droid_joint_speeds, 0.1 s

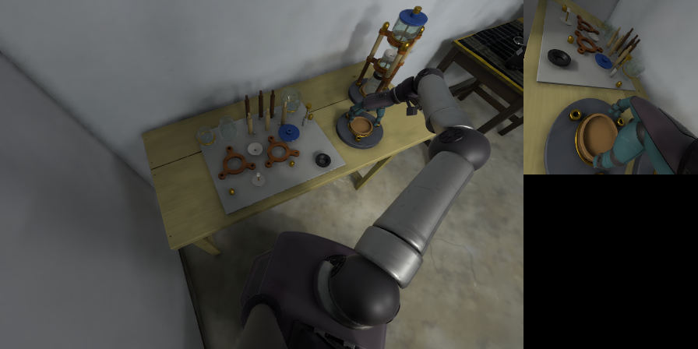R joints 21 80 42 33 -5 80 -102, 701 4 64, 1 1 -100, -8 100 1, 82, tips 15 -2 125, 24 94 126, 7 96 125, -10 41 66, -21 39 59. Torso joints 605. Camera 3 175 750, 42 16 -89, 36 -93 0

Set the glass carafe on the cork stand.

[0.04, -0.51, 0.07, 0.72, 0.09, -0.30, 0.31, 0.28, 0.001, 0.011, -0.004, -0.001, -0.033, -0.005, 0.000, 0.000, 0.000, 0.000, 0.000, 0.000, 0.000, 0.000, 0.000, 0.000]
